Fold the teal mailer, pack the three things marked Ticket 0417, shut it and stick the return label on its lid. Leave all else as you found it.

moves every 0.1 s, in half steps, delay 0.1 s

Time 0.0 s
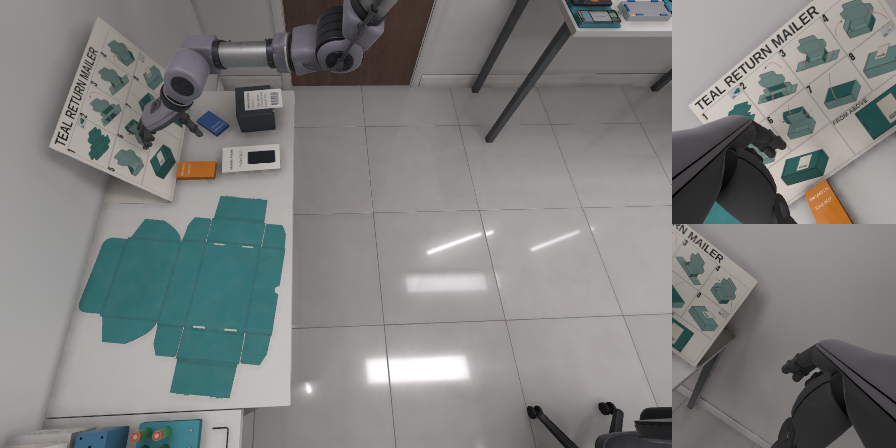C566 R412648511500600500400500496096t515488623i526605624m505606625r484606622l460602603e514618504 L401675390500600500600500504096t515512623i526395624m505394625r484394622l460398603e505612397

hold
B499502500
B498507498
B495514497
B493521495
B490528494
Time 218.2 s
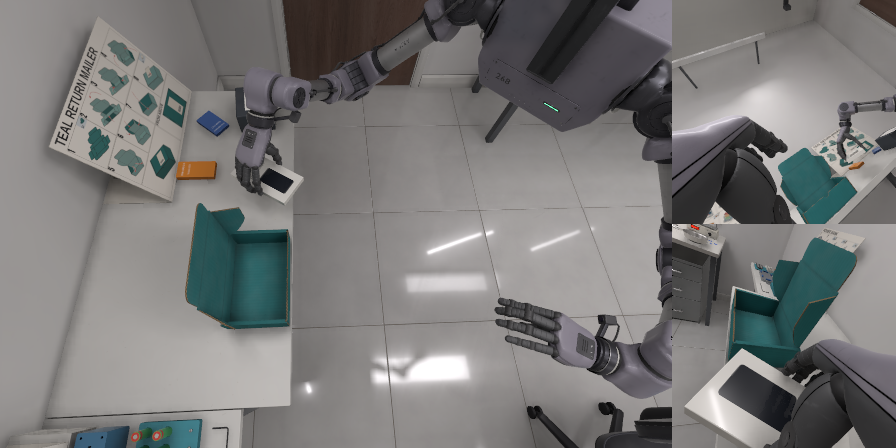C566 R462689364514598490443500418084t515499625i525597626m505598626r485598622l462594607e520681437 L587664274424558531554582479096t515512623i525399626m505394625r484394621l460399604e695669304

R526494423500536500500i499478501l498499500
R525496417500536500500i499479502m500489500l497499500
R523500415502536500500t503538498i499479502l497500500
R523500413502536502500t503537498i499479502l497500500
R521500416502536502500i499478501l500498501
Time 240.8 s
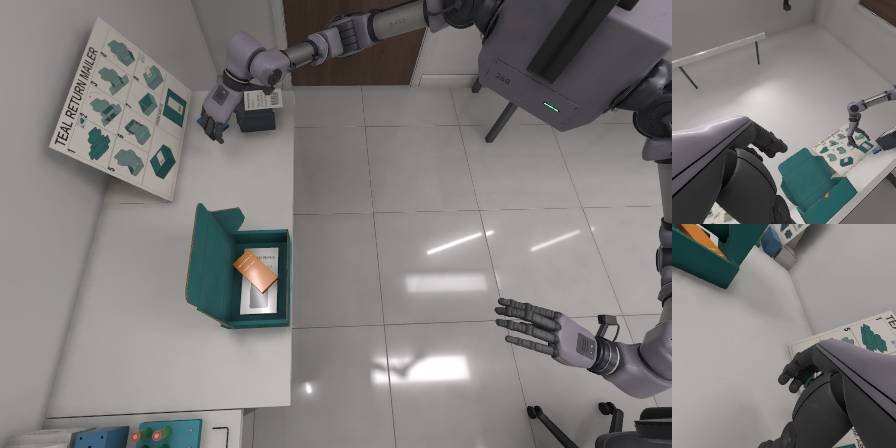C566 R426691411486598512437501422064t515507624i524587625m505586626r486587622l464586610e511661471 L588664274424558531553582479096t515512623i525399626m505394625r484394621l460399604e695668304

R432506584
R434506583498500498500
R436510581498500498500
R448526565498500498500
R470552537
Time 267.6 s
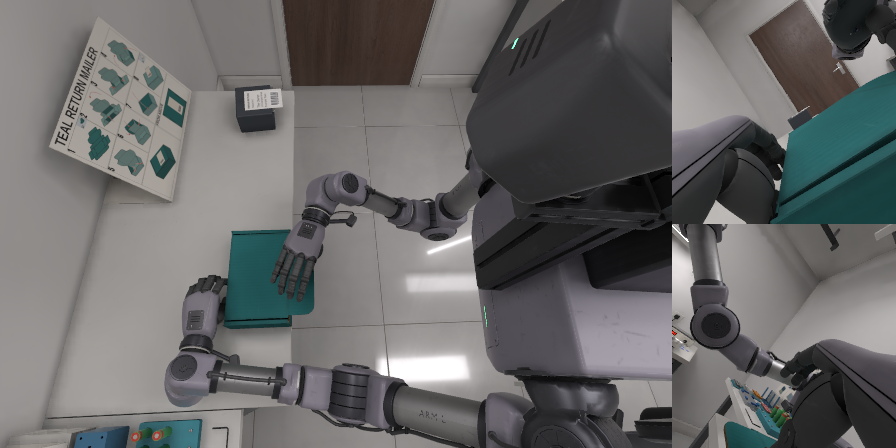C566 R485686295477563426482422440090t515494625i525599626m505599625r485600622l461597606e574703343 L436706295505581558507558419029t515475625i522431625m505431625r487430621l467430609e512676241

R500530502
R500532500
R498534498
R495536497 L502502498
R497534496498502500500t500494498
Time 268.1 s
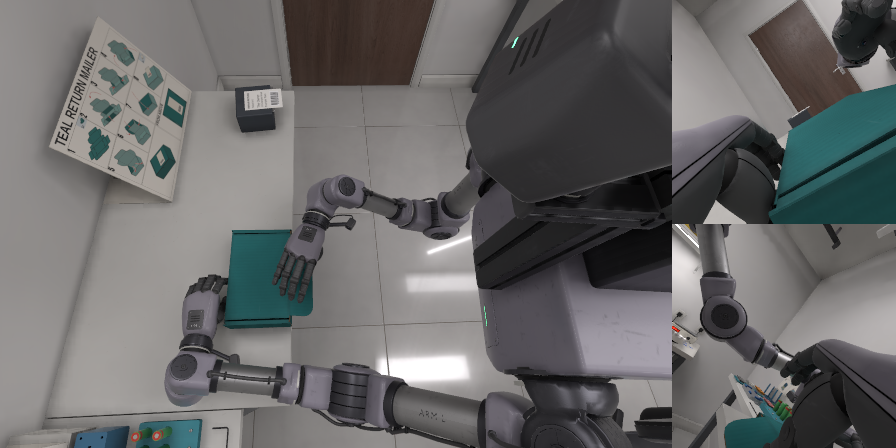C566 R485693296477563426482423439086t515498626i525599626m505599625r485600622l461597606e575703343 L436706295505581558507558419030t515475625i523431625m505431625r487430621l467430609e512676241

R500532498t499493498 Li500500501
R506532499t498492498
hold
R498504500t496492498 Li500501500
R490486500
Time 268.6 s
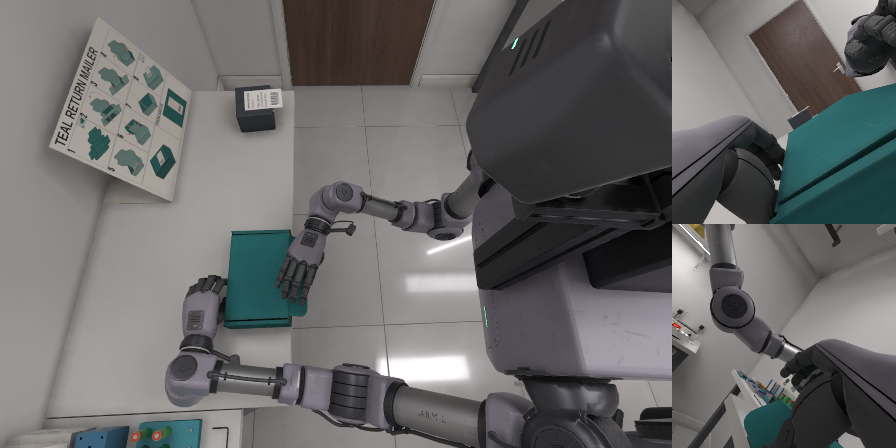C566 R486699295476563426481422440092t517492624i525599626m505599625r485600622l461597606e578703343 L436706295505581558507558419030t515475625i523430626m505431625r487430621l467430609e512676241

R486476500t495498499
R484472501t494501500
R482472499t493504500
R480474499t493506501
R480474499t493507501
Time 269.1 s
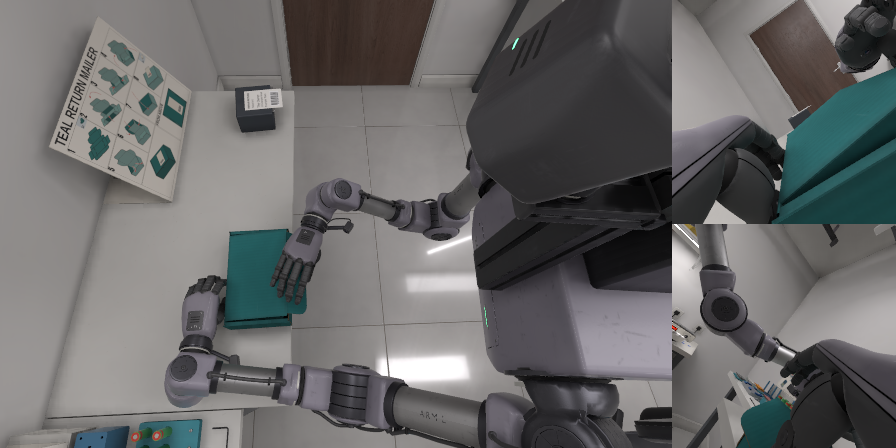C566 R483693295476563426480422440096t517488623i525599626m505599625r485600622l461597606e573703342 L436706295505581558507558419029t515475625i522432626m505431625r487430621l467430609e512676241

R478476500500498502500t493507501
R477476498t494506501 Li500499500
R477478498500496502500t495505501
R477478498500494500500t496505501
R474482500t497504501
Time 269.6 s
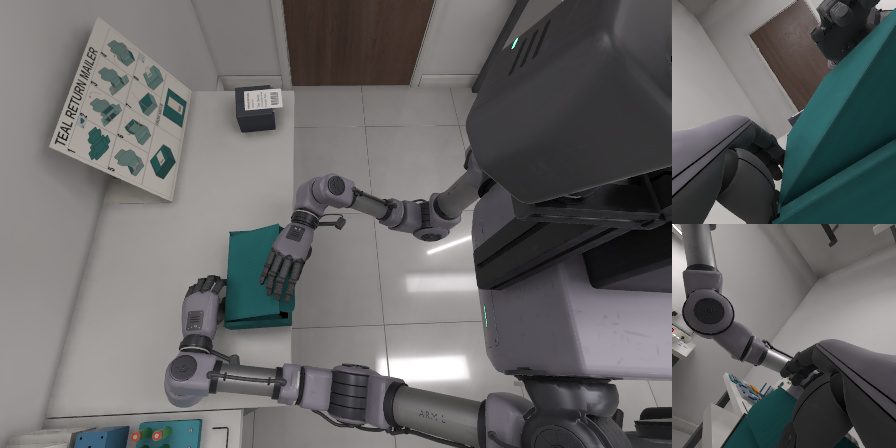C566 R478688295478563426481423440090t513494624i525599626m505599625r485600622l461597606e565702342 L436706295505581558507558419029t515475625i522431625m505431625r487430621l467430609e512676241

R469486499498500498500t498503501 Li500498500
R467492499497504496500t499503500
R467496499497506494500t499502500
R472496500497504494500t500502500 Li500498500
hold
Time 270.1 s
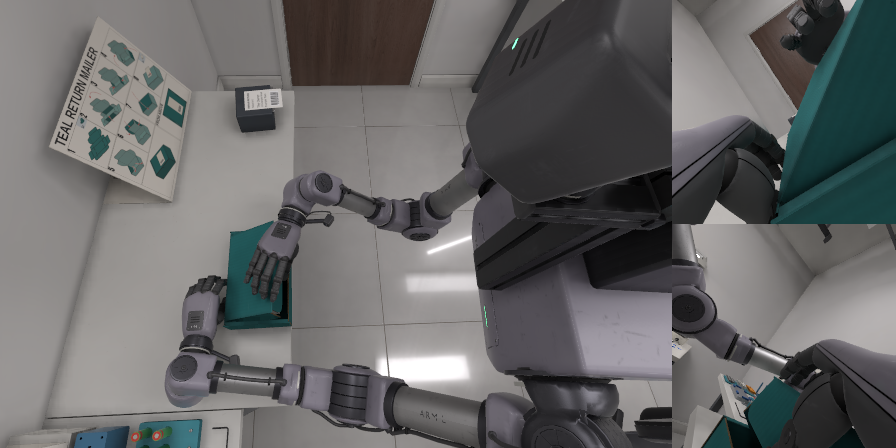C566 R470685295479563425477422441088t513496625i525599626m505599625r485600622l461597606e558701341 L436706295505581558507558419029t515475625i522431625m505431625r487430621l467430609e512676241

R494500499t499501500
Rt499501500
Rt499500500
R500500500t499500500i500498500m500499500r500499500l500498501
R500502502500502498500t500499500i500495500m500495500r500495500l501496502
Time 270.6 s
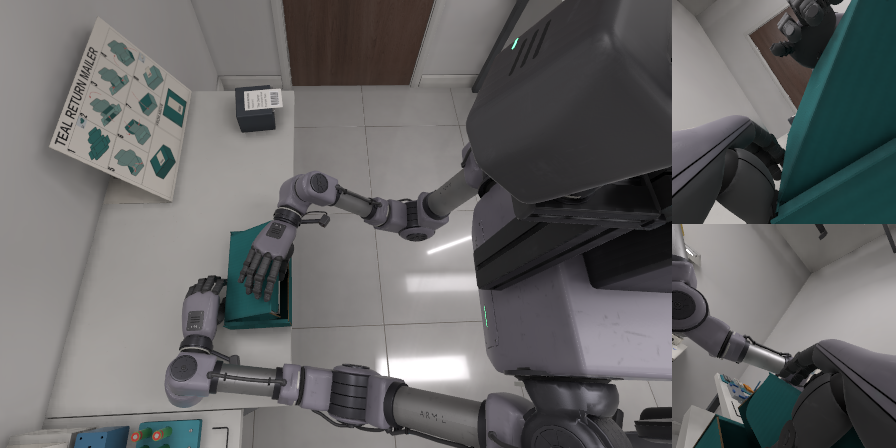C566 R469685295479563425476422442088t515495625i525598626m505599625r485599622l462596606e558700341 L436706295505581558507558419030t515475625i522431625m505431625r487430621l467430609e512676241

R501504504499504496500i499492500m500492500r501492500l502493503
R501506506499504496500i499491500m500490500r501490500l502491503
R501506506499504496500i500495500m500489500r501490500l502490502
R501506506499502496500i500502500m500489500r501490500l502490500
R501506506497502496500m500489500r501490500l502491499
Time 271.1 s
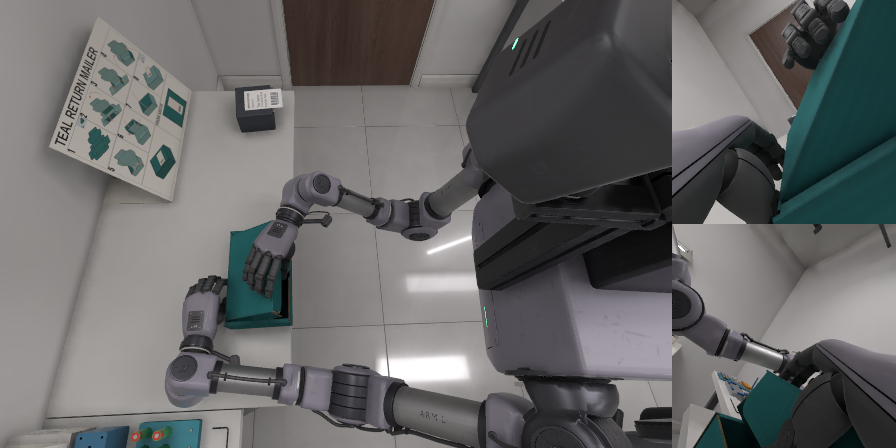C566 R469686296479563425471423443078t517494625i525591625m505584625r486585622l465582610e560701342 L436706295505581558507558419030t515475625i523430625m505431625r487430621l467430609e512676241

R501506506m500489500r501489500l502491500
R503508504500502498500t499501500i500499500m500500499r500500499l499503500
R503506504500502498500t499521502i499490501m500498499r500503500
R503506504500502498500t500541500i498480500m500493498 Li500500501
R503504504t501552494i498475498m500486497 Li500500501
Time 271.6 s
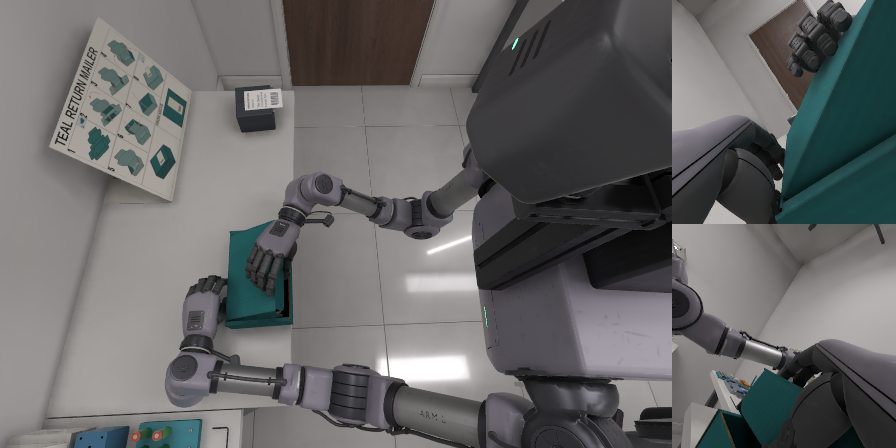C566 R470688297479563425468423445064t517506626i524589626m505581625r486581622l465581609e562701343 L436706295505581558507558419030t515475625i523430626m505431625r487430621l467430609e512676241

R503506504500502498500t501541494i498475498m500484496 Li500501500
R503506506t502539481i497466491m500478496r500498500l500498500
R505506505500502498500t501527484i497469491m500475496r500494500l501494500 Li500501499
R505506505t500518489i498477493r501491500l502491500
R507508505502500498500t500508496i499489498m500485498r501490500l502490500
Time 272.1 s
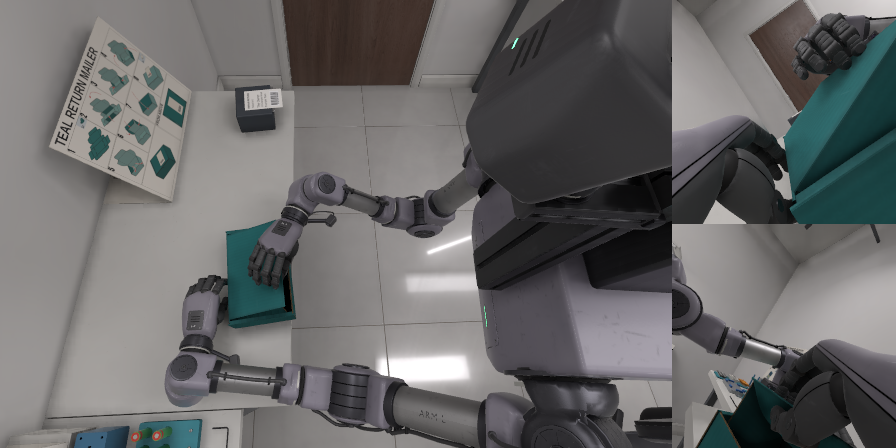C566 R471689298478562425466423446004t516540620i522559623m505558624r487576622l466576609e564702344 L436706295505581558507558419030t515475625i522431625m505431625r487430621l467430609e512676241

R507508505502500498500t501501499i500500501m500491498r501490500l502490500
R507508505501502496500t501497501i501505502m500493498r501489500l502490500
R507508505t501495501i501507501r501489500l502490500
R509506505t500495501i500503501m500496499r501490500l502491500
R507506505500502498500t498495501i500502501
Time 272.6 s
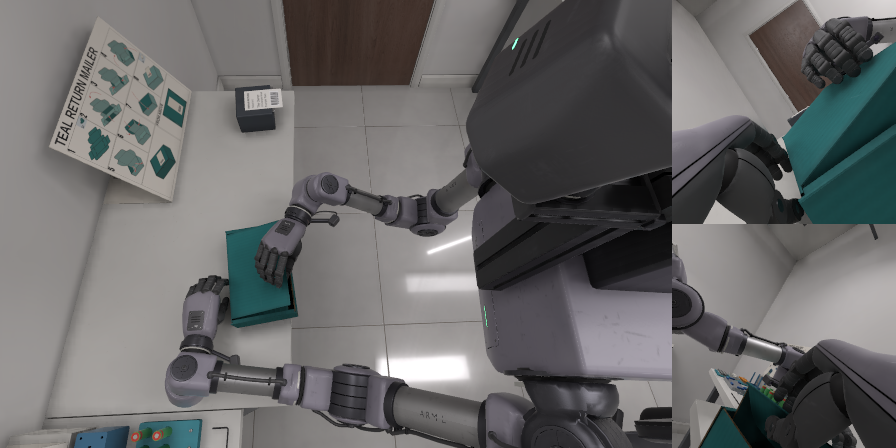C566 R473691299479563425464424446018t518528624i522564624m505557626r488559622l469560609e566702346 L436706295505581558507558419029t515475625i522431625m505431625r487430621l467430609e512677241

R507506505t498496501i500502501m500497499
R507504505500502498500t497498500i500502500
R507502503t498499500
R509502503500502498500t498499500i500501500m500497499
R514500502499502496500
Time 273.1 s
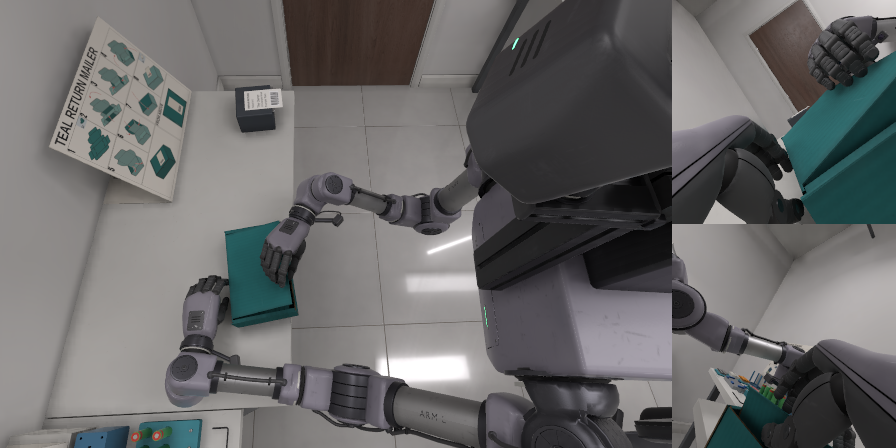C566 R475691300478563425462424448024t517522625i522565625m505557626r488556622l470557609e570702347 L436706295505581558507558419029t515475625i522431625m505431625r487430621l467430609e512677241

R518500501499502496500i500501500
R518500501499502496500m500498499
Rt499506500m500510499r499511500l498509500
R504500499t499504500i500501500m500513499r499512500
Rl498509500
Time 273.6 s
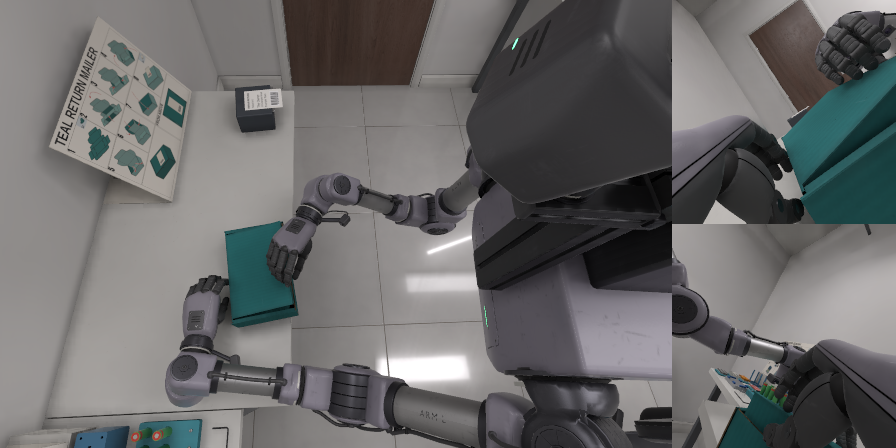C566 R478692300479563425459425448025t515526625i522566625m505565625r488564622l468564609e573702347 L436706295505581558507558419029t515475625i522431625m505431625r487430621l467430609e512677241

Rm500503500
hold
hold
R498500500
hold
hold
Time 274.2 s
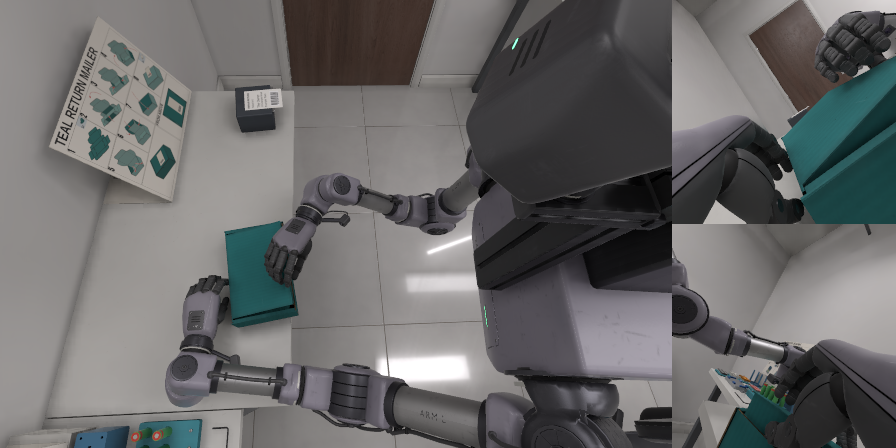C566 R478691300479563425459425448027t515526625i522567625m505568625r487568622l468568609e573702347 L436706295505581558507558419029t515475625i522431625m505431625r487430621l467430609e512677241

hold
R503506508499496494500
R505514515498494488500
R505518517498496488500
R504518512498498490500 L500500500
R501522506498500490500
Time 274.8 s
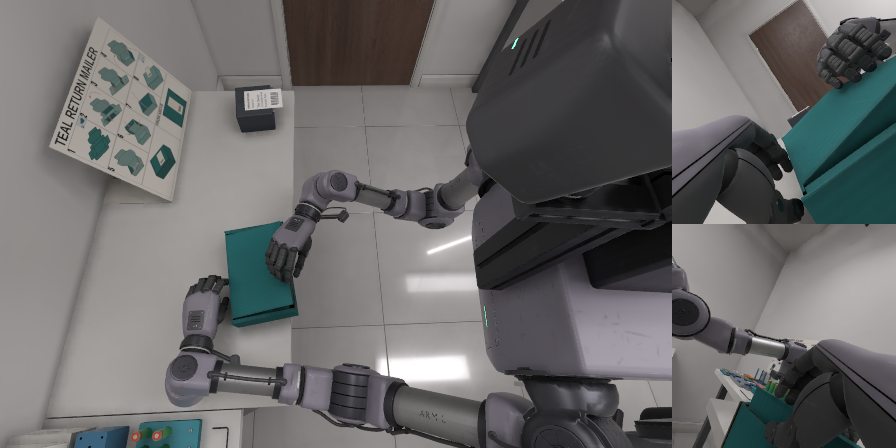C566 R479694303486563424455427448027t515526625i522567625m505569625r487568622l468568609e573702352 L436706295505581558507558419029t515475625i522431625m505431625r487430621l467430609e512677241

R499524504499500492500m500498500r500499499
R499522504r500498499
R499520504500502498500
R500518502r500496499
R500516500
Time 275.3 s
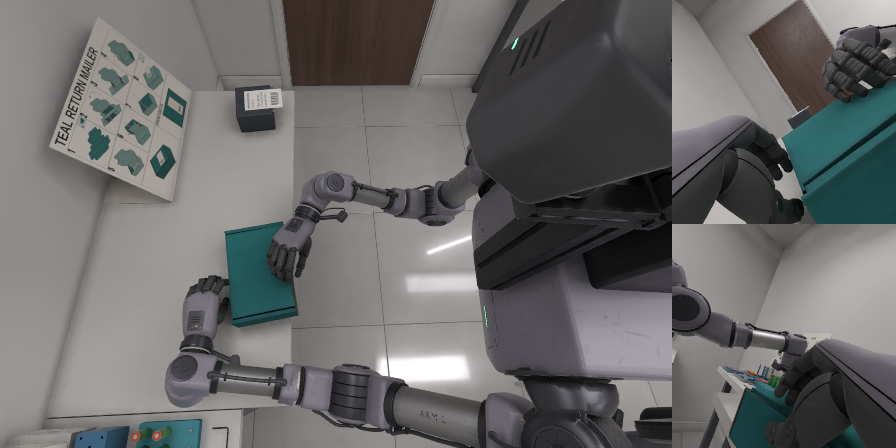C566 R479699304488563423452429449026t515526625i522567625m505567625r487570622l468568609e573702353 L436706295505581558507558419029t515475625i522431625m505431625r487430621l467430609e512677241

hold
Rr500495499
hold
Rr500494499
R502504502t500499500i500502500m500502500r500496499l500502500
R508498501t500495500i501506500m500506500r500500499l499506500
R514490502t500494500i501507500m500507500r500502499l499507500
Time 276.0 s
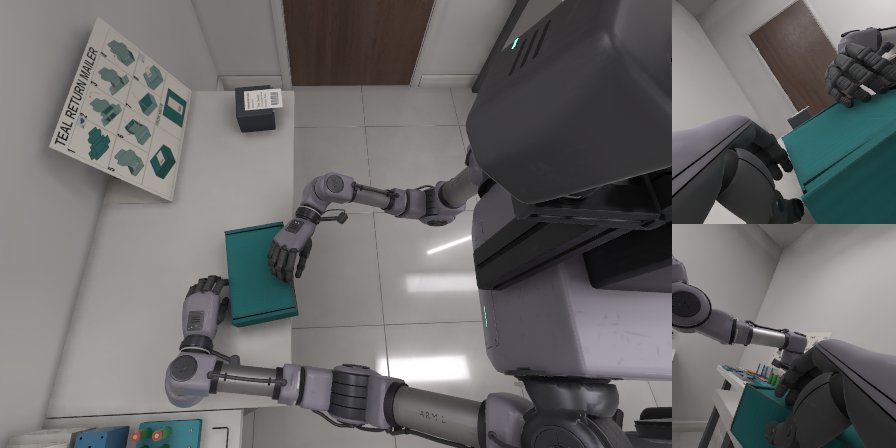C566 R479700304488563423452428449030t515524625i522569625m505569625r487569621l467570609e574702353 L436706295505581558507558419029t515475625i522431625m505431625r487430621l467430609e512677241

R523480504t500495500r500503499
R526470508r500504501 L500498500
R522450513r500503501 L493486495
R518430521 L490470487
R511424543 L495448483
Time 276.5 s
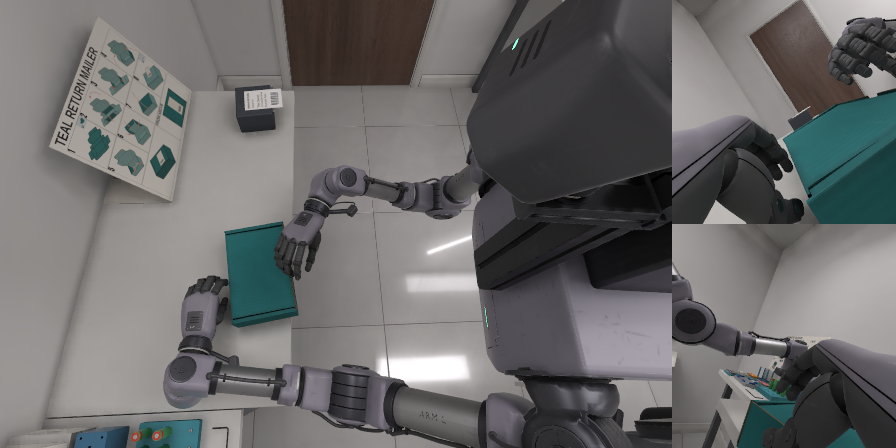C566 R485690307488563423451429449040t515520625i523574625m505574625r487574622l466575609e578700361 L435703294505581558507558419029t515475625i522431625m505431625r487430621l467430609e511676240

R509430567 L505432479
R510444588 L515426477500500498500
R509456592 L524424472
R504476560 L540432461
R501492520 L557446450
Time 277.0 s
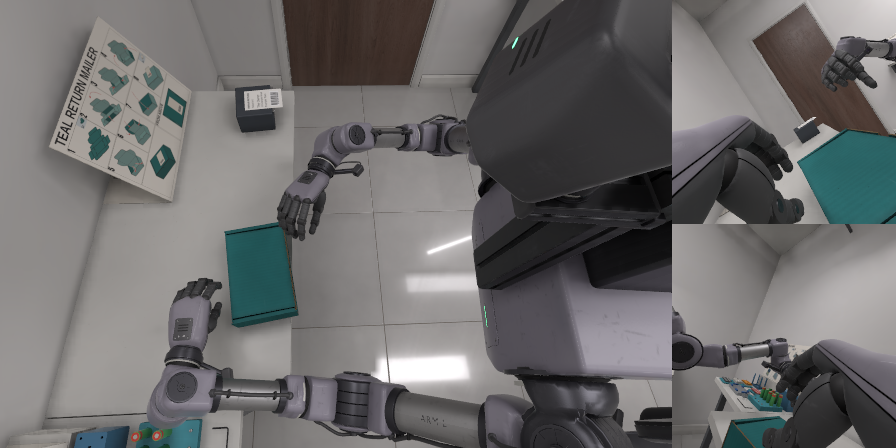C566 R487676327488564424452429449040t515519625i523575625m505574625r487574622l466575609e578679400 L440684287505581558507558419029t515475625i522431625m505431625r487430621l467430609e514679236

L571458438
L579466437
L580470443
L575472447
L545482466
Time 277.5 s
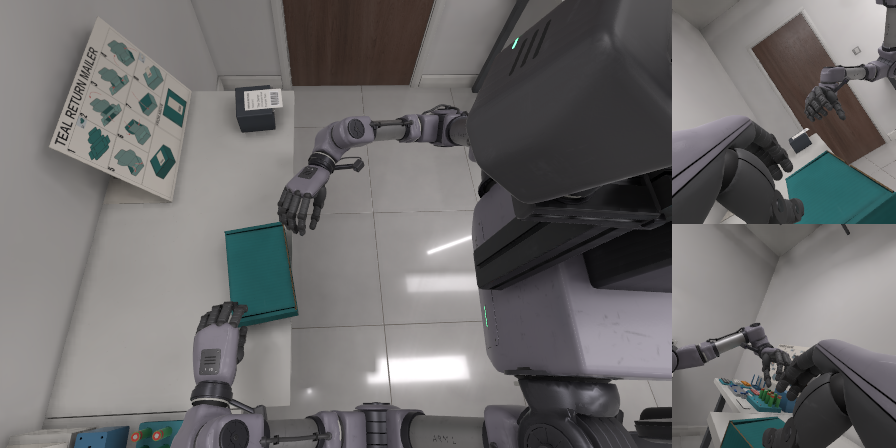C566 R487676326488563423452429449040t515519625i523575625m505574625r487574622l466575609e579678400 L460674271505582558507557418030t515475625i522431625m505431625r487430621l467430609e526689220

L516494487
L500500500
R498500502
hold
hold
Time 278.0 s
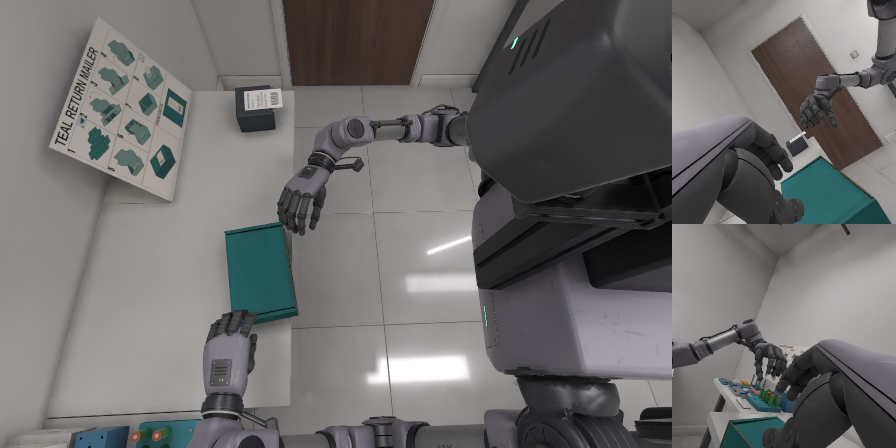C566 R487676326488563423452429449040t515519625i523575625m505574625r487574622l466575609e579678400 L462674270506581558507557419030t515475625i522431625m505431625r487430621l467430609e527689217

L500500498
L498500498
hold
hold
hold
B500496496
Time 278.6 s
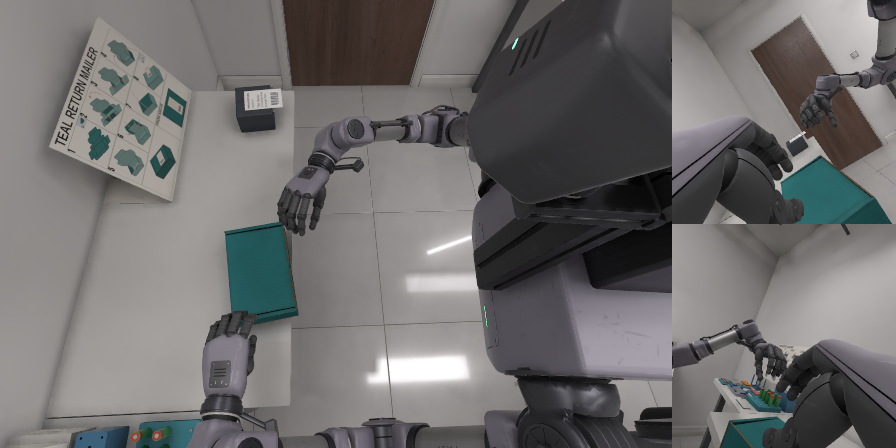C566 R487676326488563423452429449040t515519625i523575625m505574625r487574622l466575609e579678400 L461674269506581558507558419030t515475625i522431625m505431625r487430621l467430609e527689217

B502486485
B503472470
B504458456
B504446445
B504440438
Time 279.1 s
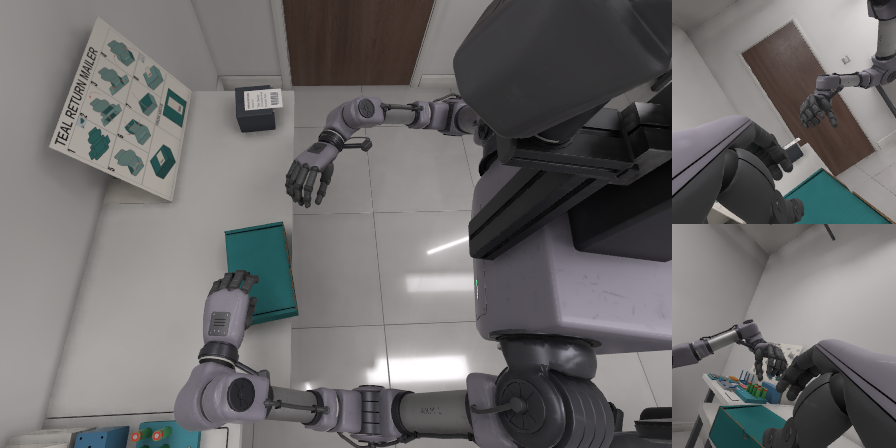C566 R492676354479563425446429456040t515519625i523575625m505574625r487574622l466575609e593678417 L460674301513581557497557418030t515475625i522431625m505431625r487430621l467430609e519689241

B503440437
B503444441
B503452450
B503463461
B502477475
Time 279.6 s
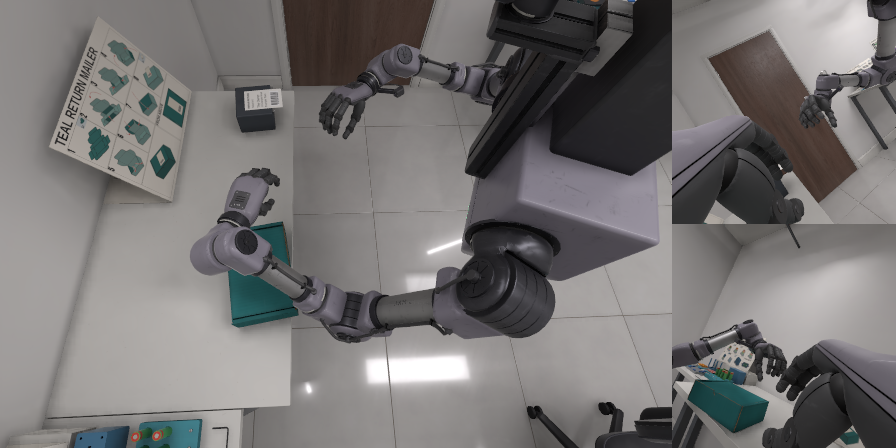C566 R510676400464563431438429467040t515519625i523575625m505574625r487574622l466575609e620678440 L468674354524581553481558420030t515475625i522431625m505431625r487430621l467430609e513689283

L499500492
hold
hold
hold
hold
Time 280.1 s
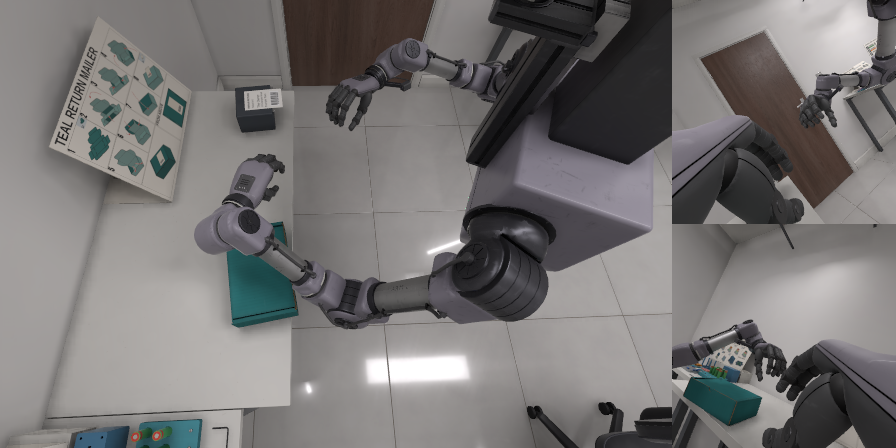C566 R511676402463563431438429468040t515519625i523575625m505574625r487574622l466575609e622678442 L468674356524581553480557421030t515475625i522431625m505431625r487430621l467430609e513689286

hold
hold
hold
hold
R479506536497504505500
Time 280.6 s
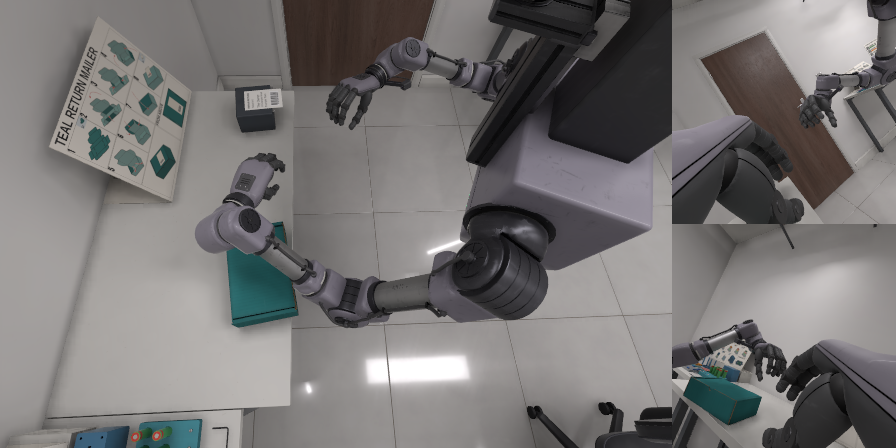C566 R511676402463563431437429468040t515519625i523575625m505574625r487574622l466575609e622678442 L469674357525581553480558421030t515475625i522431625m505431625r487430621l467430609e513689286

R459514569493510509500
R449518583493512509500
R448518581493512509500
R450518581493512509500
R450518581493512509500
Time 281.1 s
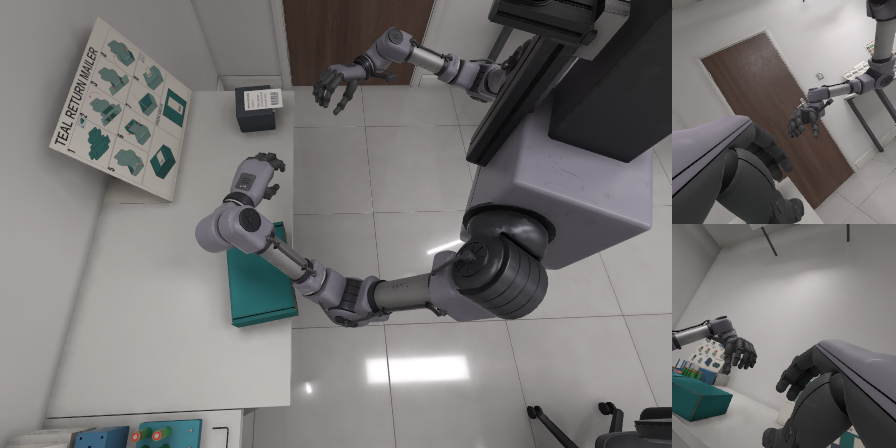C566 R498680423452555432441422479040t515519625i523575625m505574625r487574622l466575609e612680443 L469674357524581553480557421030t515475625i522431625m505431625r487430621l467430609e513689286

R451518583493512509500
R450518581493514509500
R449520575493512509500
R450526567495510509500
R451534546497508507500
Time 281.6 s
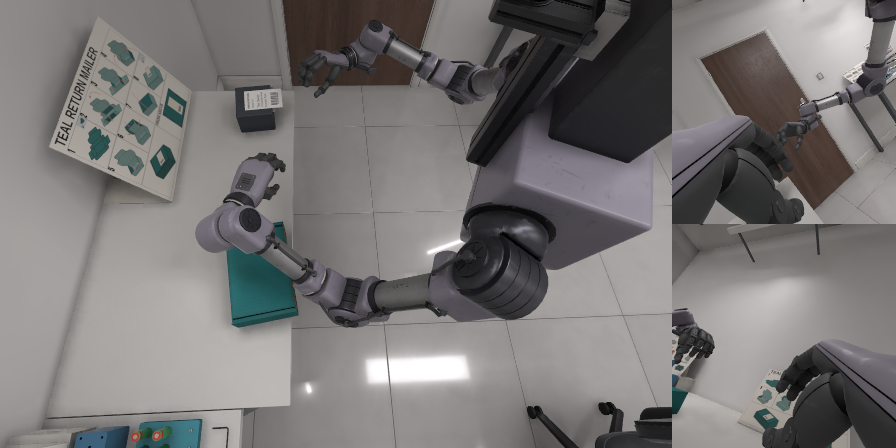C566 R485685443440546434447416490040t515519625i523575625m505574625r487574622l466575609e596681442 L469674357524581553480557421030t515475625i522431625m505431625r487430621l467430609e513689286

R453542526498506502500
R456548505
R461546496
R477528496
R492508499
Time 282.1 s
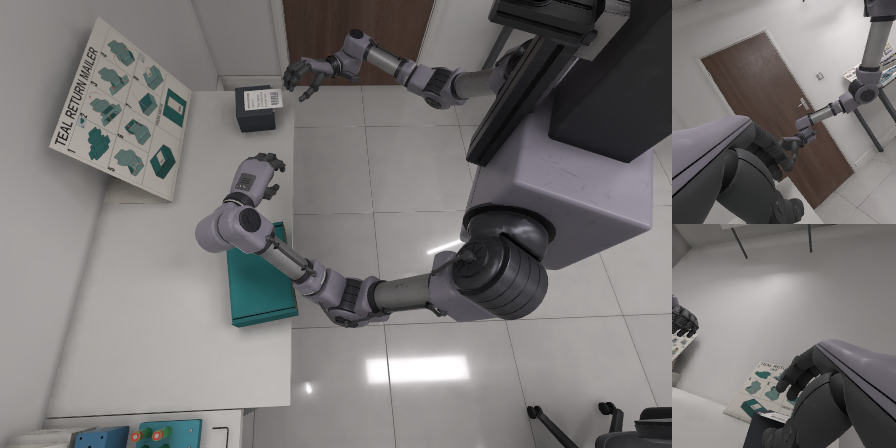C566 R474695446438544435448415492040t515519625i523575625m505574625r487574622l466575609e581681438 L468674357524581553480557421030t515475625i522431625m505431625r487430621l467430609e513689286

hold
hold
R485506496
R471510495
R462510492
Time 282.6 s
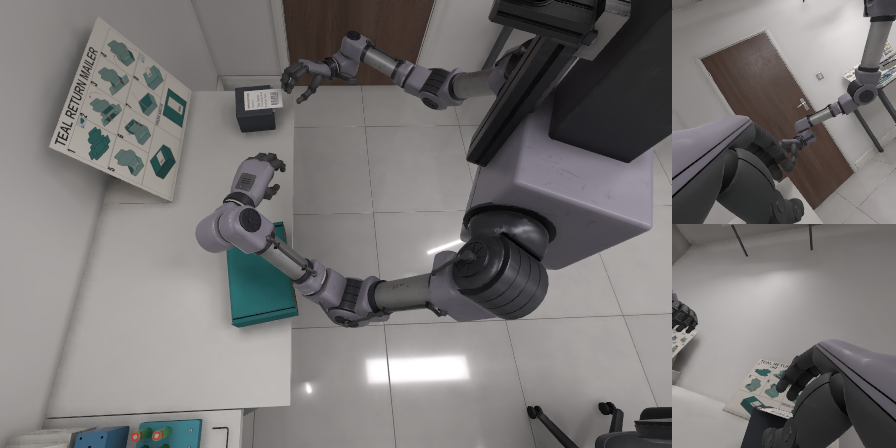C566 R472696445438545435448415492040t515519625i523575625m505574625r487574622l466575609e578681437 L469674357525581553480558421030t515475625i522431625m505431625r487430621l467430609e513689286

R463510494
R469508495
R475506496
R477504498500500500500
R481502497
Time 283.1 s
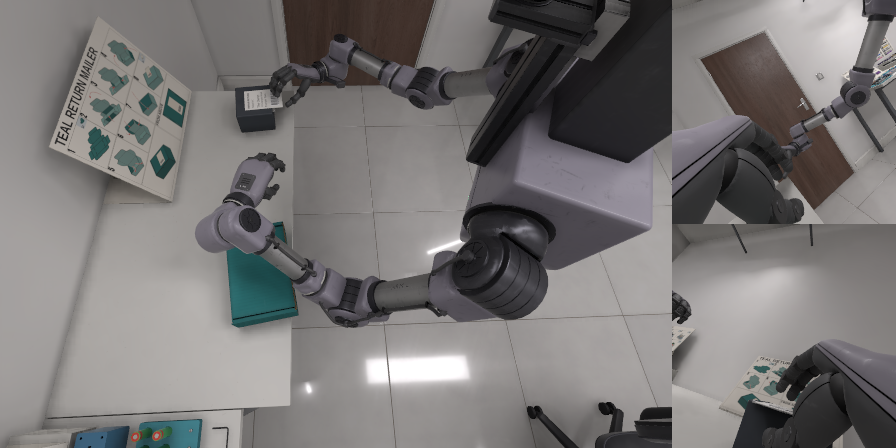C566 R464698444438544435448415492040t515519625i523575625m505574625r487574622l466575609e568677435 L469674357525581553480557421030t515475625i522431625m505431625r487430621l467430609e513689286

R488500498
hold
hold
hold
Rt500504500i500497500m500497500r500496500l501497500
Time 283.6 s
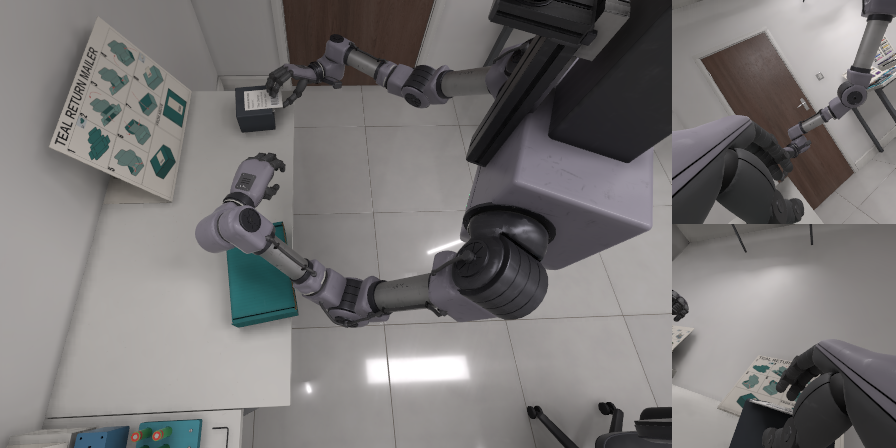C566 R462698444438544435448415492040t515519625i523575625m505574625r487574622l466575609e566676435 L469674357525581553480558421030t515475625i522431625m505431625r487430621l467430609e513689286

Rt500506500i500496500m500495500r500495500l501496500
Ri500496500m500495500r500495500l501495500
Rt500505500i500496500m500495500r500495500l501495500
Rt500505500i500496500m500495500r500495500l501495500
Ri500496500m500495500r500495500l501495500
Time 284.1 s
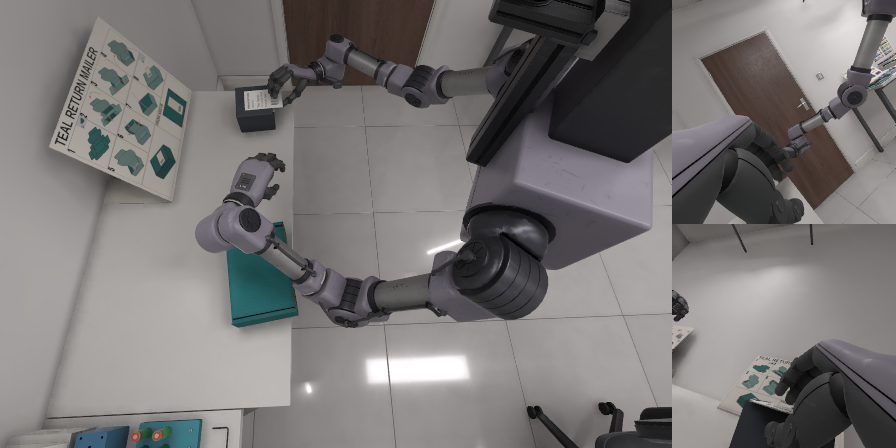C566 R462698444438544435448415492025t515527625i522568625m505567625r487566622l468568609e566677435 L469674357525581553480558421030t515475625i522431625m505431625r487430621l467430609e513689286

Rt500505500i500496500m500495500r500495500l501495500
Rt500504500i500496500m500495500r500495500l501495500
Rt500505500i500496500m500495500r500500499l501495500
Rt500505500i500496500m500495500r500500499l501495500
Rt500505500i500496500m500495500l500499500
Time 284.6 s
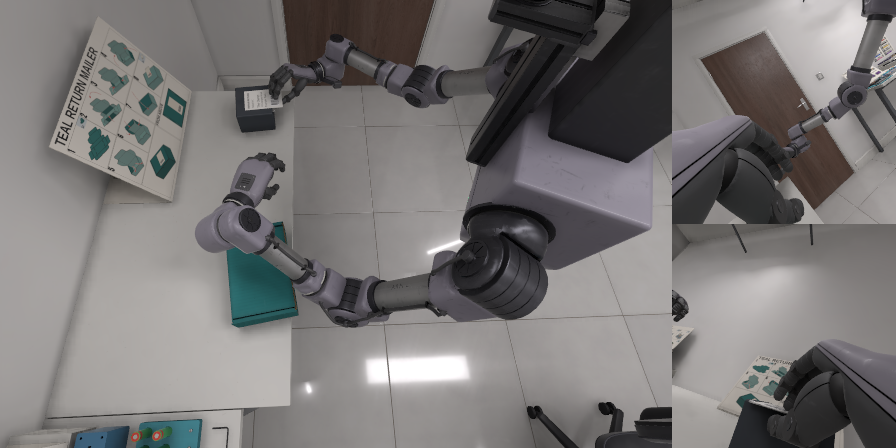C566 R462698444438544435448415492012t515534625i522562625m505560626r488564621l469561610e566676435 L469674357525581553480558421030t515475625i522431625m505431625r487430621l467430609e513689286

Rt500505500i500496500m500500499
Rt500505500i500496500m500500499
Rt500505500i500496500
Rt500505500i500495500
Rt500502500i500495500m500499500
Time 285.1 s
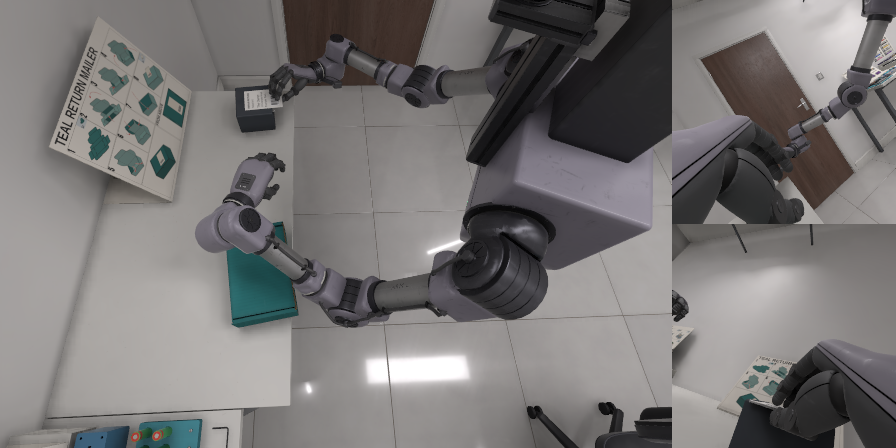C566 R462698444438544435448415492003t515540625i521556625m505561626r488564621l469562610e566676435 L469674357525581553480558421030t515475625i522431625m505431625r487430621l467430609e513689286

Ri500495500
Rt501510496i500496498m500497499l500498500
Rt504528487i499488494m500493497r500498499l500497499
Rt506541475i498480489m500488494r500495499l500496499
Rt506541473i498475487m500486493r500494498l500496499
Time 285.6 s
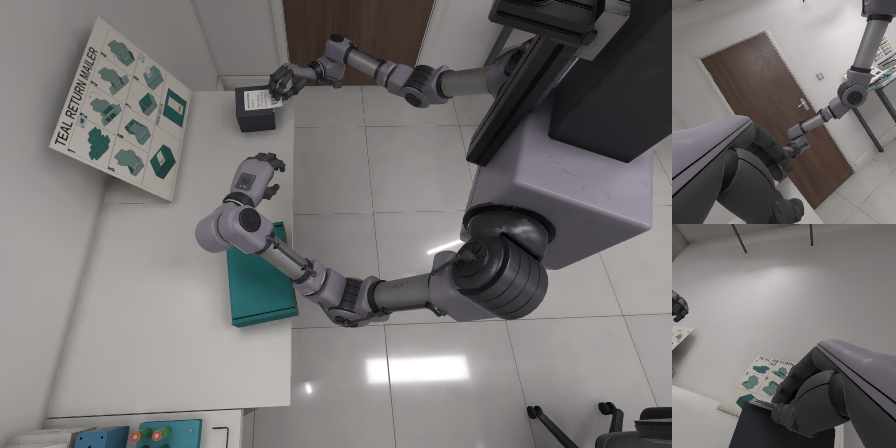C566 R462698444438544435448415492000t515546623i521555625m505560625r488563621l469561609e566676435 L469674357525581553480558421030t515475625i522431625m505431625r487430621l467430609e513689286

Rt506538474i498474486m500486493l500497499
Rt507537475r500495499l500497499
Rl500497499
Rl499498500
Rt508537476r500495498l499498500
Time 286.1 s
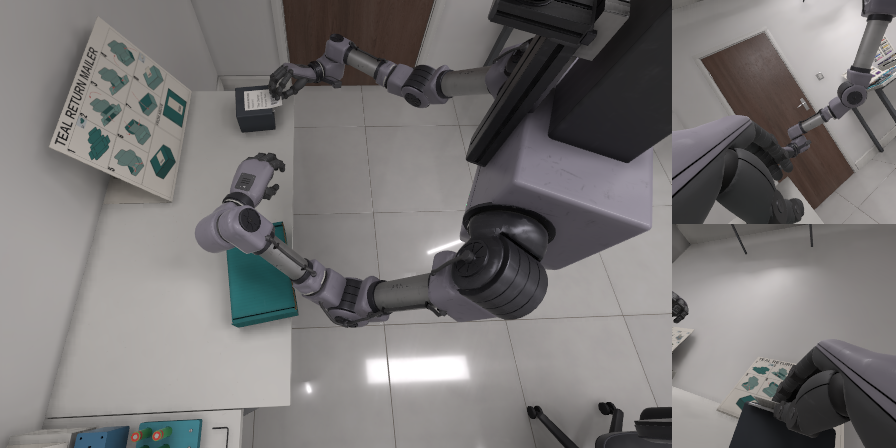C566 R462697444438544435449415492000t514546623i521555625m505559625r488561621l469560609e566676435 L468674357525581553480558421030t515475625i522431625m505431625r487430621l467430609e513689286

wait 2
Rl499497499
Rl499497499
Rl499498500
Rl499499500
Rl499498500
Rl499497499
R504504501t508536476l499497499
R511496502l499498500
R517488503i498474486l499499500
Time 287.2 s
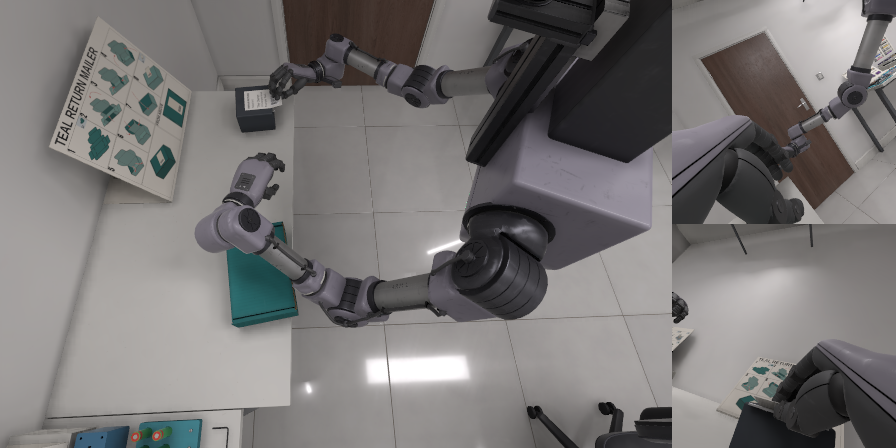C566 R462697444438544435448415492000t514546623i521555625m505558625r488560620l469559609e567677435 L468674357524581553480557421030t515475625i522431625m505431625r487430621l467430609e513689286

R521484505l498499500
R525478506
R523466504t507534479i498473485l500499500
R525456504t505525486i498474487m500488494r500499500
R529452503t504519491i498476489m500489495r500501501l499500500
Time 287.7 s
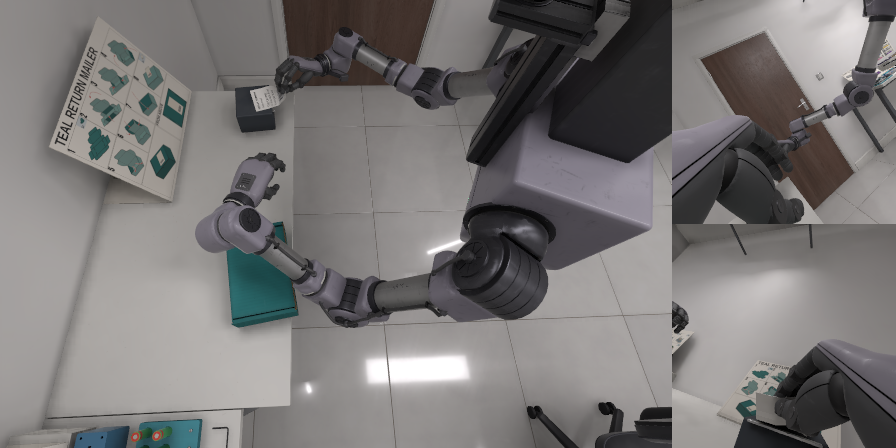C566 R468690445438545435447415492000t515550621i521557626m505559625r488557619l470558609e576680437 L469674357525581553480558421030t515475625i522431625m505431625r487430621l467430609e513689286

R529446503
R525436502t504520490
R516430501
R511422502i498478489m500490495r500499500
R506438501
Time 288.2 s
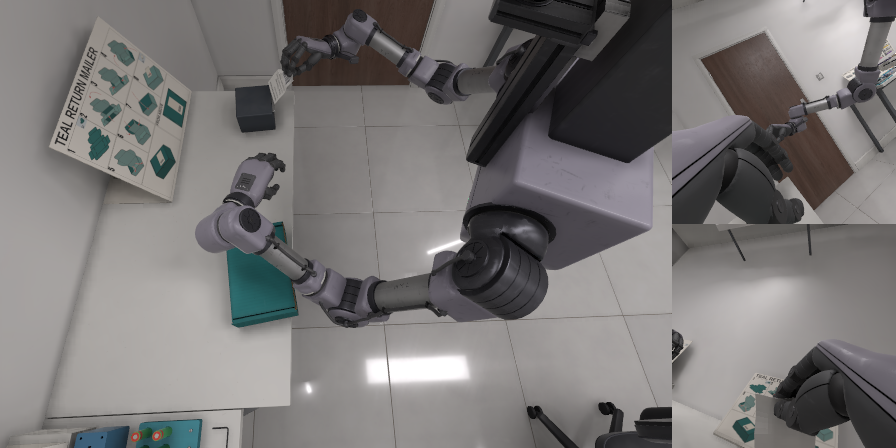C566 R474672446438545435447415492000t515548622i521556626m505559625r488558620l469559609e585678443 L469674357525581553480558421030t515475625i522431625m505431625r487430621l467430609e513689286

R502470500
Ri498477488r500498500
Rm500490494
Rt504520490
Rr500498499 B498502500
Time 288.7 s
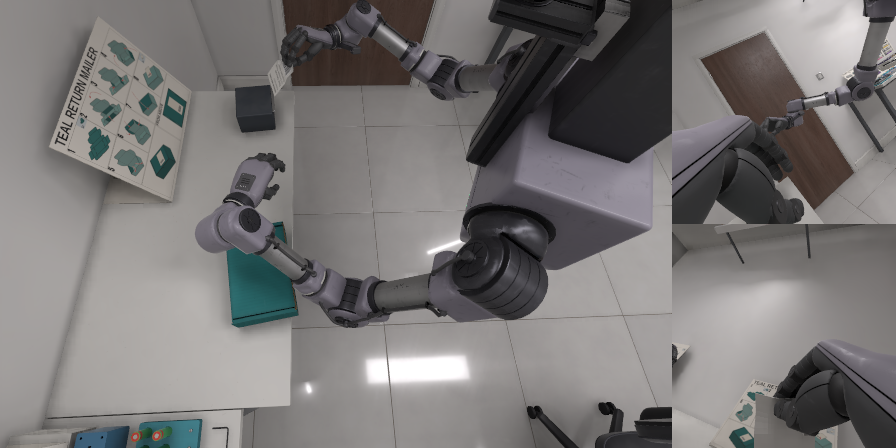C566 R474668446438545435448415492000t515548622i521556626m505559625r488557621l469559609e586678444 L469674357525581553480558421030t515475625i522431625m505431625r487430621l467430609e513689286

B492506500
B483512499
B474519499
B467524499
B460530499
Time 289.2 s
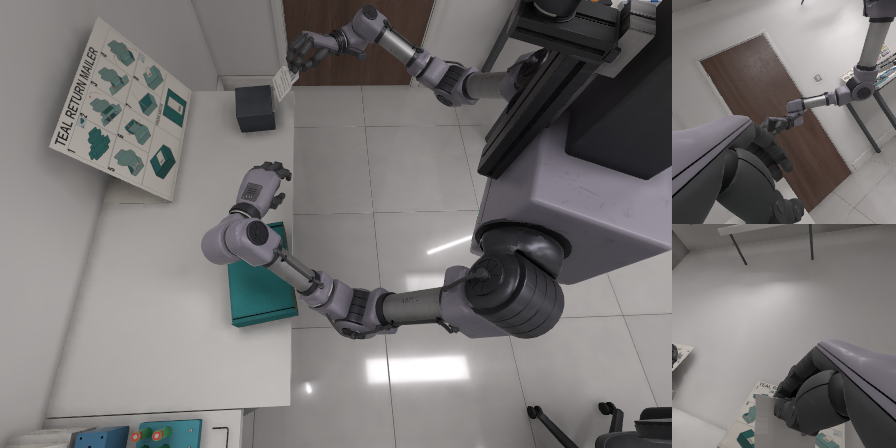C566 R481668435438545435448415492000t515548622i521556626m505559625r488556620l469559609e592678433 L475674347525581553480558421030t515475625i522431625m505431625r487430621l467430609e520689275

B454534498
B449538497
Rt504519491r500499500 B446540497
B444541498
B445540498
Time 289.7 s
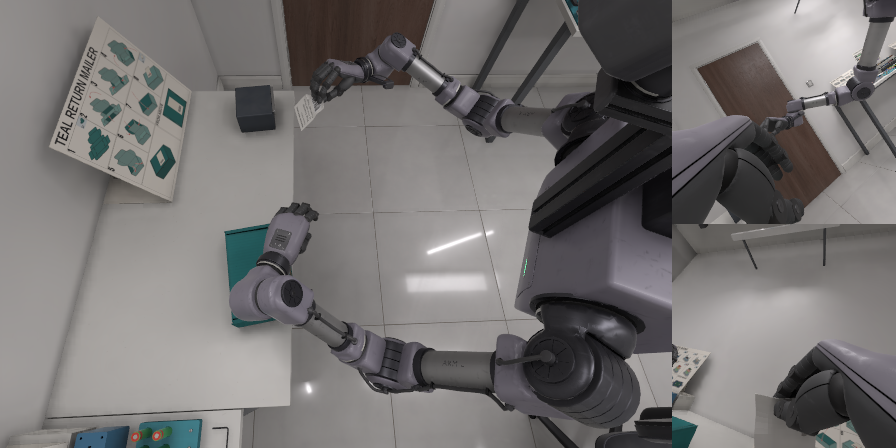C566 R499668407438545436447415492000t515548622i521556626m505559625r488556620l469559609e611678404 L493674318525581552479557421030t515475625i522431625m505431625r487430621l467430609e537689247

B447539498
B450537498
B454534498
B458530498
B465526499
